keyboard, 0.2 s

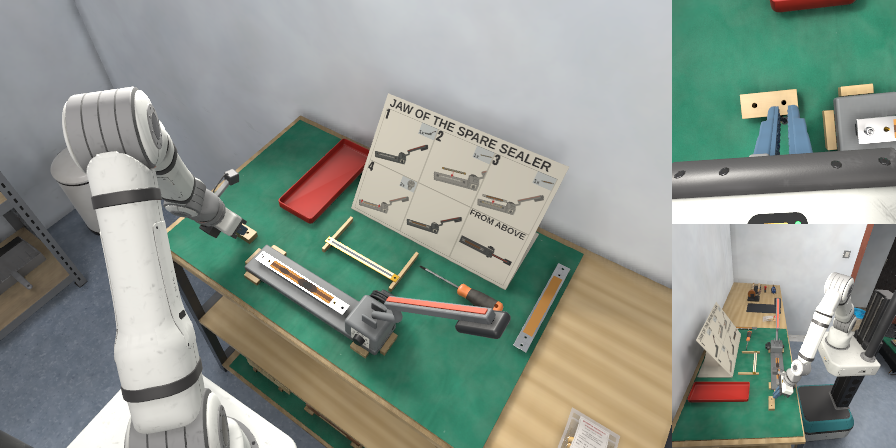R -256 915 723, 27 90 34, 79 -1 -61, 8. Base. Camera 978, -2 78 62, 100 3 0

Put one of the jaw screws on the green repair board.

> a2 f2 w2 x3
